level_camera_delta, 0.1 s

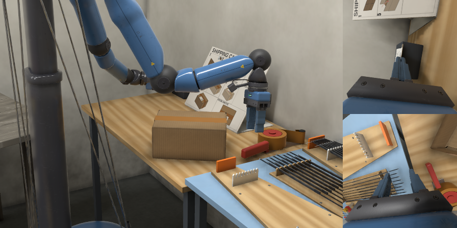R 278 651 1670, -5 98 -19, -34 17 93, 50. L 0 741 2515, 98 15 13, -15 99 -4, 0. Base. Camera 821, 0 34 94, 100 0 0

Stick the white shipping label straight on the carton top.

R500500500 L498503499502500502499 B500500500
